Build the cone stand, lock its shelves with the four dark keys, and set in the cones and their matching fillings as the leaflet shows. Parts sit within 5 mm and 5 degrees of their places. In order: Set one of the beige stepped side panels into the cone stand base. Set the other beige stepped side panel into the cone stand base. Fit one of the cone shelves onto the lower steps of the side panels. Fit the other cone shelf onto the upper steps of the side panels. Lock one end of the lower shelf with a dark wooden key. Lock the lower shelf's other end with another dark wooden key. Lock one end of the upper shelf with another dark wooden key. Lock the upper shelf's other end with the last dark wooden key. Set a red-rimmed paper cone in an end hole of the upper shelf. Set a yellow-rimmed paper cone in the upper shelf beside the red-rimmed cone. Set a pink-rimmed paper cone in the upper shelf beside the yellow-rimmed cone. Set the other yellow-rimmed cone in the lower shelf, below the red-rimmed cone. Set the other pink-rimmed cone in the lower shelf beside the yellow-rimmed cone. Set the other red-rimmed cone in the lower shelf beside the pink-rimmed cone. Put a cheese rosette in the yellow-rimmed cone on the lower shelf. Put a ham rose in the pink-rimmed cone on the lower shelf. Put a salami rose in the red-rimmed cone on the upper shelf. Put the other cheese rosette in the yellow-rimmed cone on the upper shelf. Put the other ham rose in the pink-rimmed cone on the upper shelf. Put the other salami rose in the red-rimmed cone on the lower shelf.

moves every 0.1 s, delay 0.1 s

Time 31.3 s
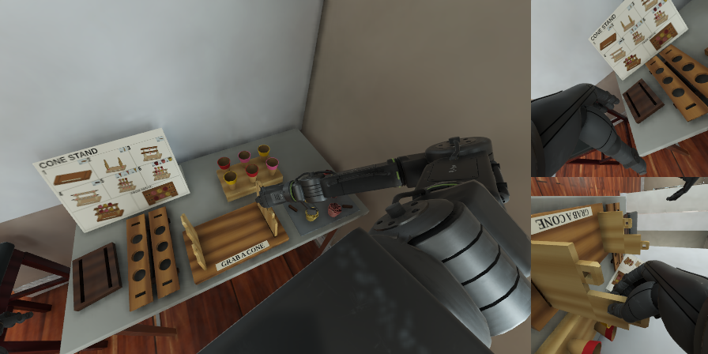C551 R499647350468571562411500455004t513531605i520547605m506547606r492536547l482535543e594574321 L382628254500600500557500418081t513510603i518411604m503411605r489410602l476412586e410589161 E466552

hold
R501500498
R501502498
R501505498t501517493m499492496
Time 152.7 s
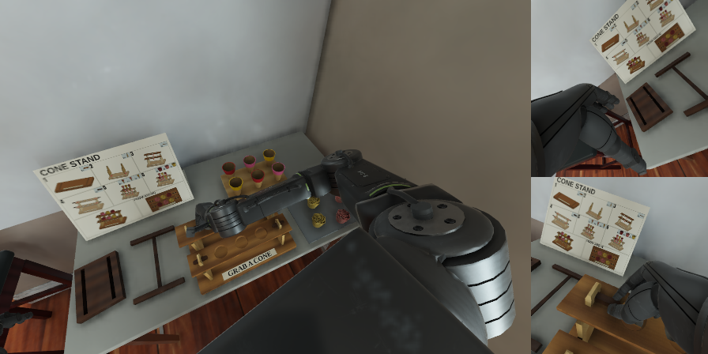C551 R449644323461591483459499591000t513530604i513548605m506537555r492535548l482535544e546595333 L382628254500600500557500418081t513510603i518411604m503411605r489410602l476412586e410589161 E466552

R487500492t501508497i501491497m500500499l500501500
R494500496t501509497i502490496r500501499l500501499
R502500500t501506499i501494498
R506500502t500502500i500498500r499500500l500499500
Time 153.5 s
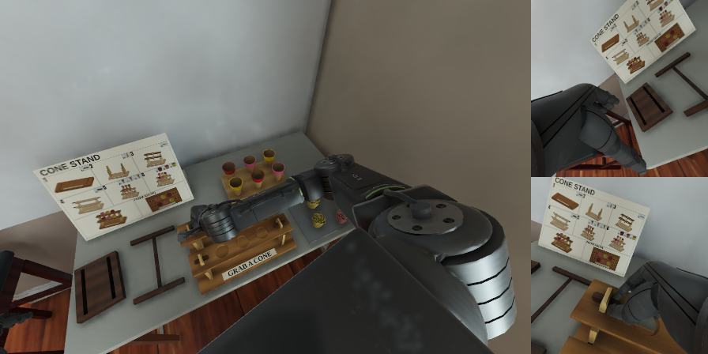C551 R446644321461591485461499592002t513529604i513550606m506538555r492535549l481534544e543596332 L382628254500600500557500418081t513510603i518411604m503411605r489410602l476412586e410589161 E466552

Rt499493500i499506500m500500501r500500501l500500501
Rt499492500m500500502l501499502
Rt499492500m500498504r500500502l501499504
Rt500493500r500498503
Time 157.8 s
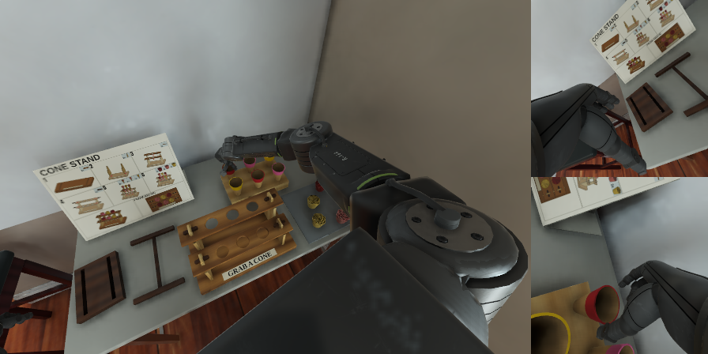C551 R461661398519595524418501558042t513502605i513577606m505537562r492534555l482533550e527581339 L382628254500600500557500418081t513510603i518411604m503411605r489410602l476412586e410589160 E466552

R501512499t500504500i500496500
Rt500504500i500496500
Rt500504500i500496500
Rt500503500i500496500
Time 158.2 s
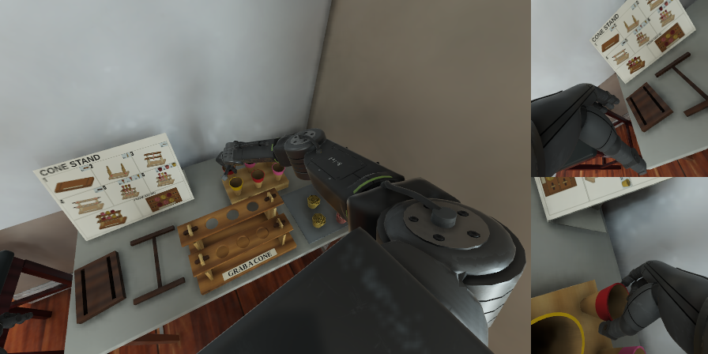C551 R461664398519595525418501558034t513507605i513571606m505537562r492534555l482533550e525583338 L382628254500600500557500418081t513510603i518411604m503411605r489410602l476412586e410589160 E466552

Rt500503500i500496500
Rt500503500i500501500
Rt500499500i500499500
R501498499t500503500i500495500m500500499r500500499l500500499
R501493499m500500497r500500498l501500498
R501485499t500505500r500500497
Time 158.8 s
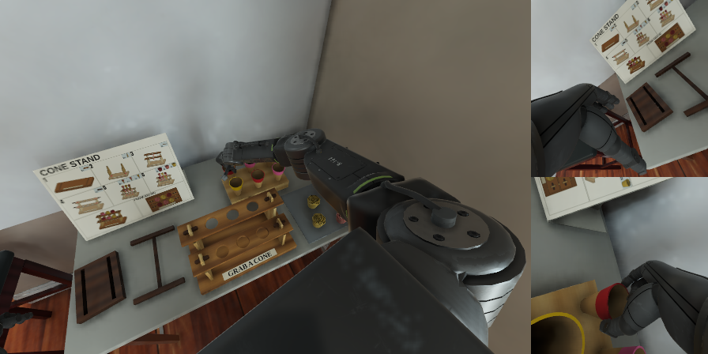C551 R461663398519595525418501558032t513508605i513569606m505537561r492534554l482533549e526583338 L382628254500600500557500418081t513510603i518411604m503411605r489410602l476412586e410589160 E466552

R501470499m500500497l501500498e512481511
R501459499m500500498r500500498l500500498e517474513
R501465499m500500498r500501498
R502480499l500501499
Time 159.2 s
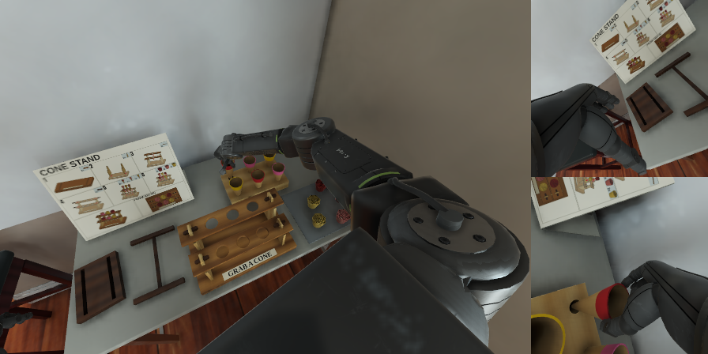C551 R460653398518595525418501558032t513508605i513569606m505537558r492534552l482533547e531576342 L382628254500600500557500418081t513510603i518411604m503411605r489410602l476412586e410589160 E466552

hold
hold
hold
hold
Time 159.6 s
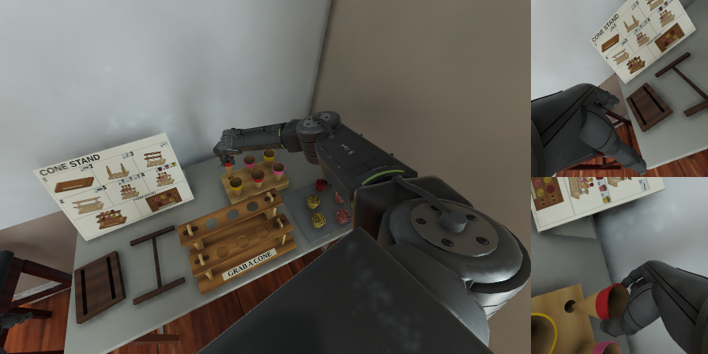C551 R461651398519595525418501558032t513508605i513569606m505537557r492535551l482534546e531575343 L382628254500600500557500418081t513510603i518411604m503411605r489410602l476412586e410589160 E466552

hold
R503485496500499500500
R505470492500497500500
R509456483500493500500
R515452473500490500500
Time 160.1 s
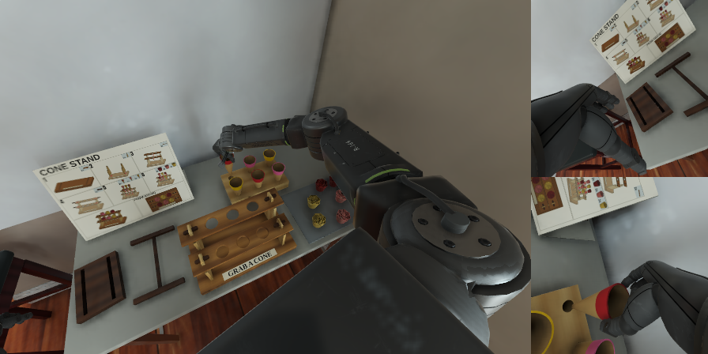C551 R462641394517595526416501554032t513508605i513569606m505537557r492535551l482534546e537571344 L382628254500600500557500418081t513510603i518411604m503411605r489410602l476412586e410589160 E466552

R520453462500487500500e547471505
R524457455500486500500e549473501
R527463449500485500500e549476497
R528468446499485500500
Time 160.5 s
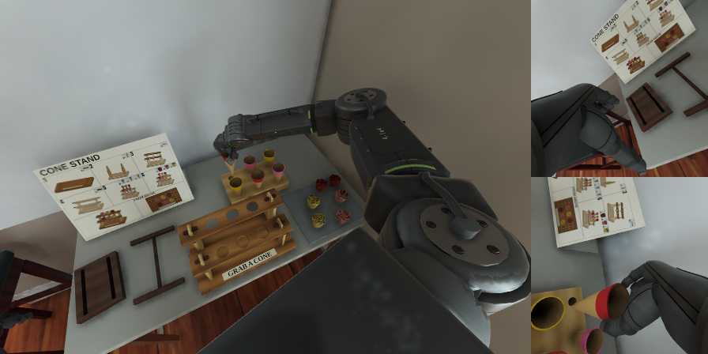C551 R470627380513595529408500539032t513508605i513569606m505537557r492535551l482534546e554562345 L382628254500600500557500418081t513510603i518411604m503411605r489410602l476412586e410589160 E466552

R529472444499485500500
R529475443499485500500
R530477442499485499500
R530480441499485499500
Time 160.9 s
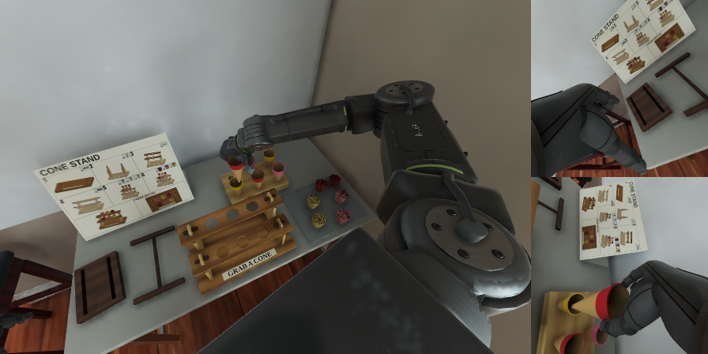C551 R478619363508595531403500524032t513508605i513569606m505537557r492535551l482534546e570557341 L382628254500600500557500418081t513510603i518411604m503411605r489410602l476412586e410589160 E466552

R530486440499485500500
R529495443499486500500
R522514457499490500500
R514533474499494499500e507509495
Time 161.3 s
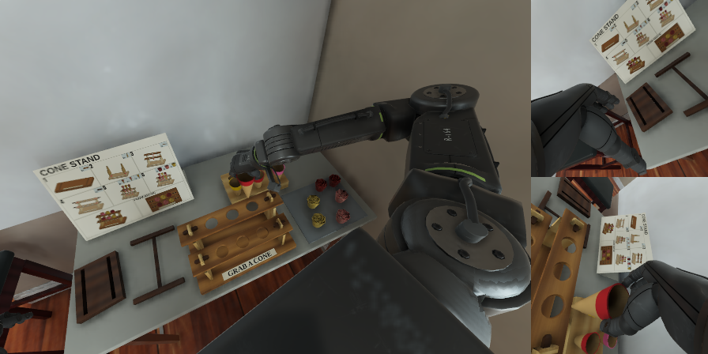C551 R488619344503595532400500508032t513508605i513569606m505537557r492535551l482534546e581557336 L382628254500600500557500418081t513510603i518411604m503411605r489410602l476412586e409589161 E466552

R506543488e495514501
R502541495e492514503
R501527498e495510502
R501513499e497505501
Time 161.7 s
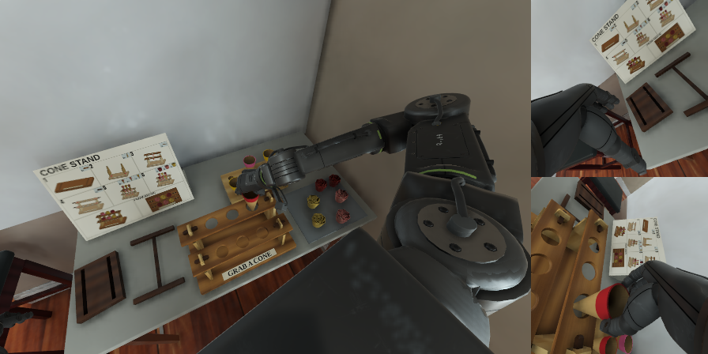C551 R489631342503595531400501506032t513508605i513569606m505537557r492535551l482534546e580561336 L382628254500600500557500418081t513510603i518411604m503411605r489410602l476412586e410589160 E466552

Re500502500
hold
hold
R501509500
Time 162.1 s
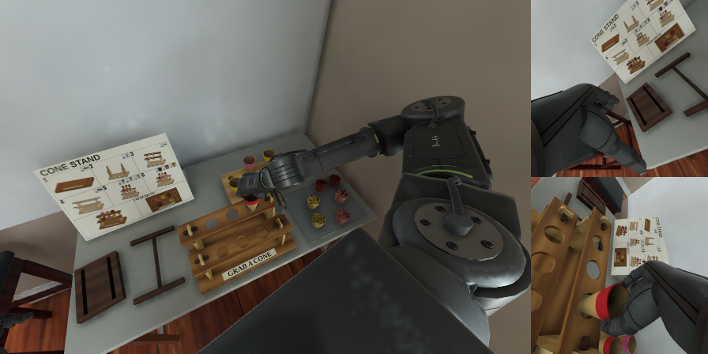C551 R489632342503595531400501506032t513508605i513569606m505537557r492535551l482534546e580562336 L382628254500600500557500418081t513510603i518411604m503411605r489410602l476412586e410589161 E466552

R500517500
R501521499
R501518499501500501500
R501512499
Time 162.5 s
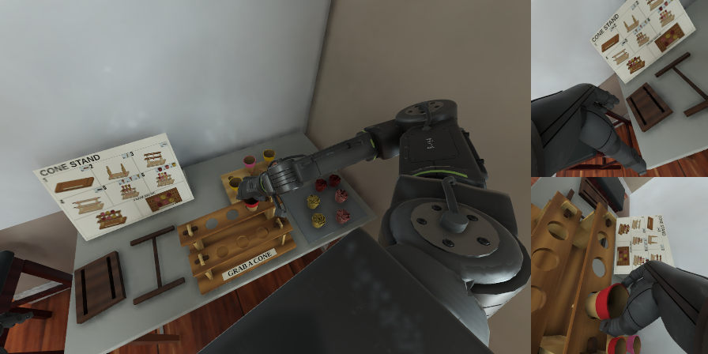C551 R489638342503595531400501506032t513508605i513569606m505537557r492535551l482534546e579565336 L382628254500600500557500418081t513510603i518411604m503411605r489410602l476412586e410589161 E466552

R501507499t500504500i500497500
R500503499500500500500t500501500i500499500
R500501499499500500500t500499500i500501500
Rt500498500i500501500
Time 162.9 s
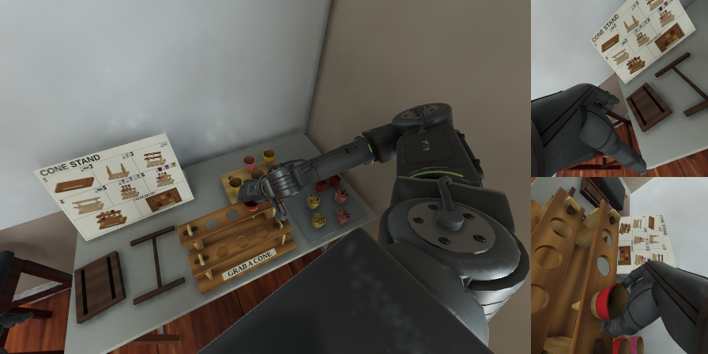C551 R488640342503595531400501506034t513507605i513570606m505537557r492535551l482534546e578566336 L382628254500600500557500418081t513510603i518411604m503411605r489410602l476412586e410589161 E466552

Rt500498500i500502500
Rt500497500i500503500
Rt500495500i500506500m500500501r500500501
Rt500494500i500506500m500500503r500500502l500500501
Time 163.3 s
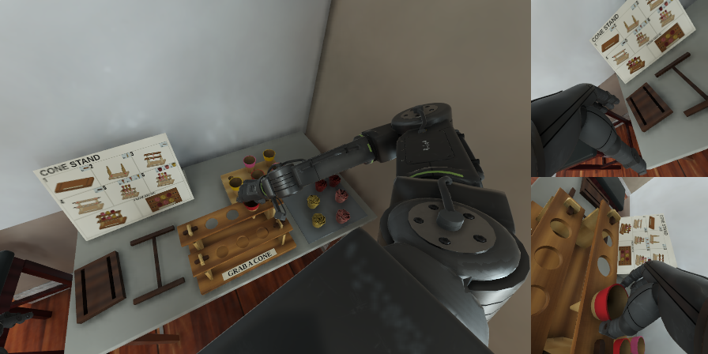C551 R488640342503595531400501506040t512503605i513575606m505537558r492535551l482534547e578566336 L382628254500600500557500418081t513510603i518411604m503411605r489410602l476412586e410589161 E466552

Ri500505500m500500504r500499503
R500494502500501500500l500500501
R497483507500503500500m500500502r500499502l500500501
R491477518500507500500l500500501e493490506
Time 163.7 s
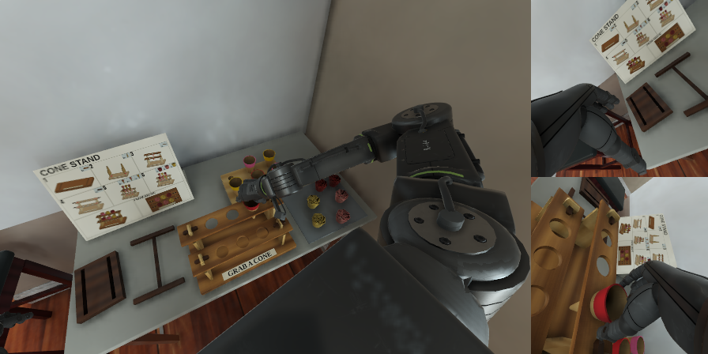C551 R488638343503595531400501508045t513500605i513578606m505537562r492534554l482534548e578565336 L382628254500600500557500418081t513510603i518411604m503411605r489410602l476412586e410589161 E466552

R483481533500512500500r500500501l500500501e482492511
R476492546500517500500l500500501e471498515
R472502553501520501500l500499502e463506515
R471511555501522501500e458511514
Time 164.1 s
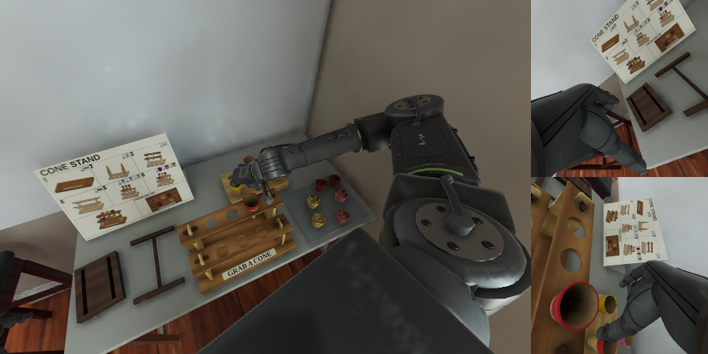C551 R480635359509595529404501528045t513500605i513578606m505537562r492534555l482533550e570564340 L382628254500600500557500418081t513510603i518411604m503411605r489410602l476412586e410589161 E466552

R472519554501522501500
R475528548501521500500
R480537538501520500500
R486542526501517500500
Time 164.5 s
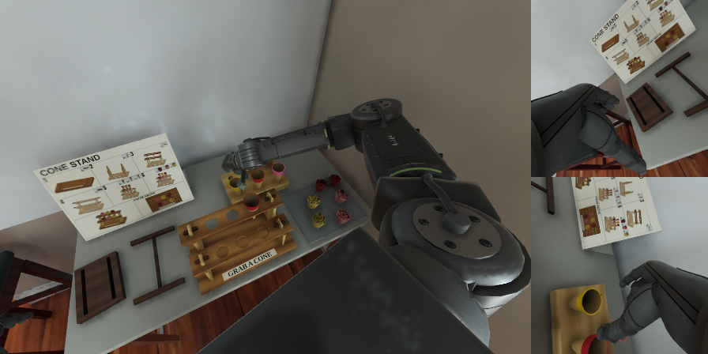C551 R472643373515595526412501548045t513500605i513579606m505537562r492534555l482533550e555570343 L382628254500600500557500418081t513510603i518411604m503411605r489410602l476412586e410589160 E466552

R492542515501512501500
R497534507
R500521502
R501509500501500500500
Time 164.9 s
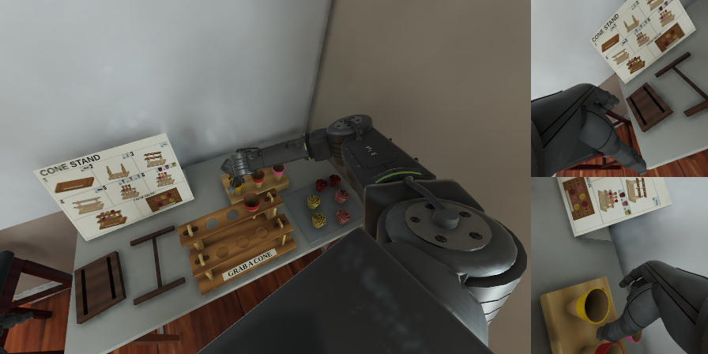C551 R470655378518595525418500557045t513500605i513579606m505537562r492534555l482533550e548578342 L382628254500600500557500418081t513510603i518411604m503411605r489410602l476412586e410589160 E466552

hold
hold
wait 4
R502499500
hold
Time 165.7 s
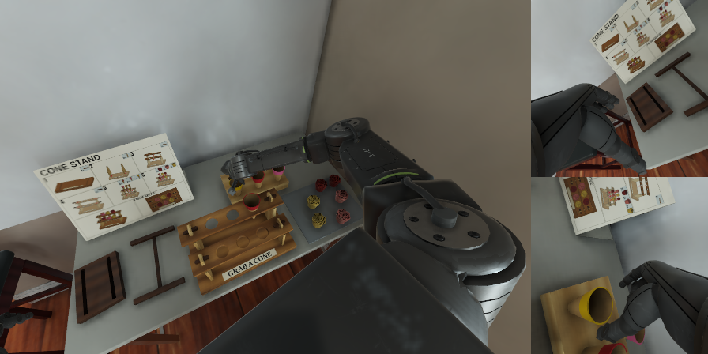C551 R470656378518595526418500557045t513500605i513579606m505537562r492534555l482533550e548578342 L382628254500600500557500418081t513510603i518411604m503411605r489410602l476412586e410589160 E466552

hold
hold
R501511499e495504499
R500521499t500502500i500499500e491509497
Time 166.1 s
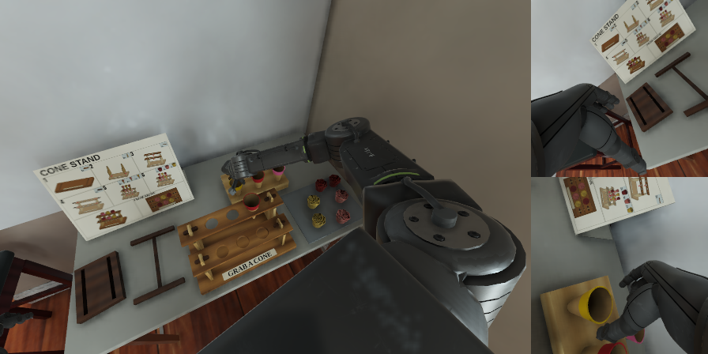C551 R470656378518595526418500557045t513500605i513579606m505537562r492534555l482533550e547578342 L382628254500600500557500418081t513510603i518411604m503411605r489410602l476412586e410589160 E466552

R501525499t500504500i500497500e490512496
R500521499500500501500e492511496
R501513499t500504500i500497500
Rt500504500i500497500
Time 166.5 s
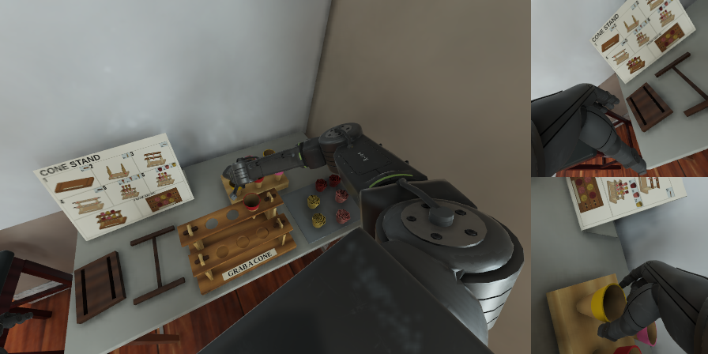C551 R470664378517595525418500557039t513504605i513575606m505537562r492534555l482533550e545582341 L382628254500600500557500418081t513510603i518411604m503411605r489410602l476412586e410589160 E466552

Ri500497500
Rt500503500i500497500
Rt500503500i500497500
Rt500503500i500497500
Rt500503500i500496500
R501498499t500499500
R501493499t500501500i500499500
